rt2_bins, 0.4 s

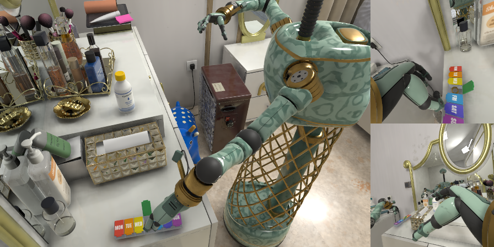R 341 -90 1208, -8 91 -41, 87 27 42, 81, tips 13 -10 103, 18 89 104, 3 90 105. L 447 532 1008, 28 -20 -94, -56 -83 1, 19, tips 14 -17 90, 14 -62 92, 5 -37 62. Camera 342 823 1614, 9 -72 -69, -99 -11 -1

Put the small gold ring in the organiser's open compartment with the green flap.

1 128 128 128 128 128 128 0 128 128 128 128 128 128 128 128 128 128 128 128 128 128 128 193 128 128 128 128 128 128 128 128 128
